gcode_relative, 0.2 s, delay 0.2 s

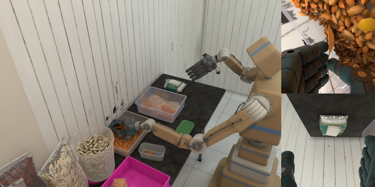R 576 -304 966, 77 0 -64, 0 100 0, 156, tips 0 -96 181, 43 93 184, 14 93 184, -14 93 184, -43 93 184. L 860 429 823, 93 18 -33, -38 46 -81, 0, tips 0 11 178, 43 -10 183, 14 -10 183, -14 -10 183, -43 -10 183. Camera -29 1410 2031, 45 -68 -58, -85 -52 -6

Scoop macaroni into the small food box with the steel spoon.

T2 G91 G1 X1.4 Y-14.6 Z-0.4 A0.1 B0.3 C-2.5 S0.0
